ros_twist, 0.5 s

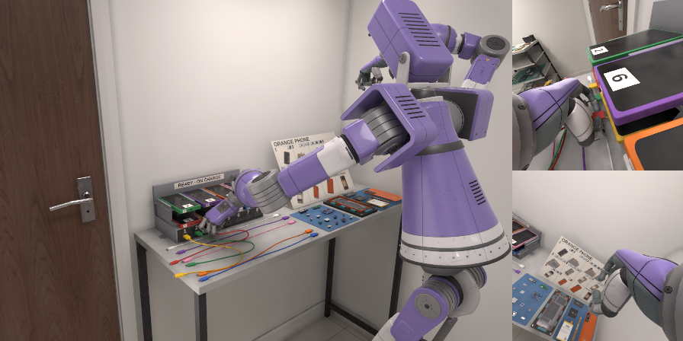R 399 -274 1332, 0 0 -100, 100 0 0, 11, tips 17 28 106, 17 66 108, 6 43 74, -10 40 66. L 547 356 866, 36 1 -93, 6 -100 2, 4, tips 18 -33 107, 22 -59 109, 7 -45 63, -11 -43 55. Base. Camera -479 1000 1428, 74 -61 -27, -63 -77 1

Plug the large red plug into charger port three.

right_twist: {linear: {x: 0.000, y: 0.000, z: 0.000}, angular: {x: 0.00, y: 0.00, z: 0.00}}
right_gripper: {position: 0.012}
right_thumb: {thumb_x: 0.000, thumb_y: 0.000, thumb_z: 0.000}
right_index: {index_x: 0.000, index_y: 0.000, index_z: 0.000}
right_middle: {middle_x: 0.000, middle_y: 0.000, middle_z: 0.000}
right_ring: {ring_x: 0.000, ring_y: 0.000, ring_z: 0.000}
left_twist: {linear: {x: -0.025, y: 0.002, z: -0.002}, angular: {x: 0.00, y: 0.00, z: -0.10}}
left_gripper: {position: 0.000}
left_thumb: {thumb_x: 0.002, thumb_y: -0.001, thumb_z: -0.002}
left_index: {index_x: 0.000, index_y: 0.000, index_z: 0.000}
left_middle: {middle_x: 0.000, middle_y: 0.000, middle_z: 0.000}
left_ring: {ring_x: 0.000, ring_y: 0.000, ring_z: 0.000}
cmd_vel: {linear: {x: 0.000, y: 0.000}, angular: {z: 0.000}}
